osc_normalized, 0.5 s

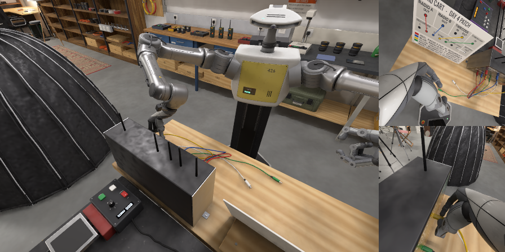R 595 -378 1012, 42 12 -90, -29 -92 -25, 1, tips 18 38 122, 19 62 123, 7 48 68, -12 47 60. L 589 242 1185, -45 -75 -49, -64 -11 76, 13, tips 16 -30 122, 18 -72 124, 6 -46 80, -11 -43 71. Base. Camera 1086 -17 1576, -71 -29 -64, -36 93 -3

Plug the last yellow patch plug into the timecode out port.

[-0.056, 0.003, 0.098, 0.000, 0.001, 0.014, 0.76, -0.009, -0.055, 0.000, -0.010, 0.052, 0.002, 0.000, -0.011, 0.051, 0.007, -0.020, 0.046, 0.000, 0.000, 0.000, 0.000, 0.000, 0.000, 0.76, 0.000, 0.000, 0.000, 0.000, 0.000, 0.000, 0.000, 0.000, 0.000, 0.000, 0.000, 0.000, 0.000, 0.000, 0.000]
